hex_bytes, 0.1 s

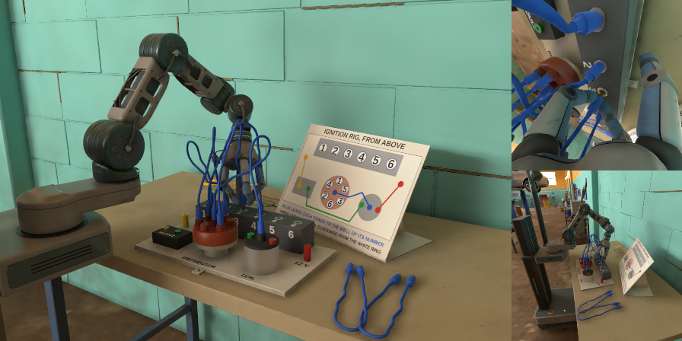R -44 432 1259, 2 85 -53, 99 6 13, 9, tips 0 -13 156, 98 0 155, 0 15 157, -98 0 156. Base. Camera 529, -1 27 96, 100 2 0

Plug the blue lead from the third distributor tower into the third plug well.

7FD8018127F081B7E7FFF800800800800800800800800800800800800800800800
